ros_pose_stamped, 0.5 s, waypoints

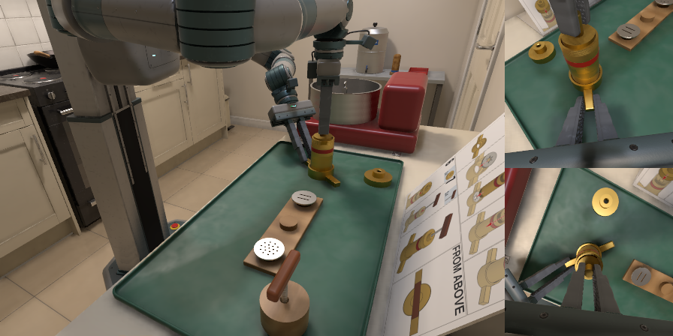R 603 -138 938, 0 0 -100, 4 -100 0, 15. L 564 -83 826, 40 -56 -73, -81 -58 0, 18. Base. Camera 598 -867 1210, -22 86 -47, 97 22 -4
right_pose: {position: {x: 0.6026, y: -0.1379, z: 0.9382}, orientation: {x: -1.000, y: -0.018, z: -0.002, w: 0.000}}
right_gripper: {position: 0.0147}
left_pose: {position: {x: 0.5643, y: -0.0831, z: 0.8261}, orientation: {x: 0.827, y: -0.425, z: 0.327, w: 0.169}}
left_gripper: {position: 0.0176}
base: {forward: 0.0000, left: 0.0000, turn_left: 0.000}

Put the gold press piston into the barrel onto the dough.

right_pose: {position: {x: 0.6025, y: -0.1380, z: 0.9097}, orientation: {x: -1.000, y: -0.017, z: -0.002, w: 0.001}}
right_gripper: {position: 0.0000}
left_pose: {position: {x: 0.5648, y: -0.0825, z: 0.8262}, orientation: {x: 0.829, y: -0.422, z: 0.327, w: 0.168}}
left_gripper: {position: 0.0000}
base: {forward: 0.0000, left: -0.0001, turn_left: 0.000}
